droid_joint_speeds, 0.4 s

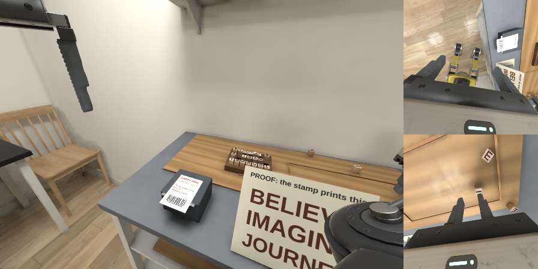R joints 55 139 -90 79 -58 73 0, -18 -691 82, 1 0 -100, -90 -43 -1, 32. L joints 128 10 -76 77 -55 115 -100, 341 5 356, 0 0 -100, 0 -100 0, 110. Torso joints 310. Base. Camera 112 -57 396, 71 -56 -43, -62 -78 0

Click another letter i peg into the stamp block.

[0.03, -0.04, -0.10, -0.15, 0.03, 0.00, 0.03, 0.71, 0.00, 0.00, 0.00, 0.00, 0.00, 0.00, 0.00, 0.00, 0.001, 0.000, 0.000, 0.000]
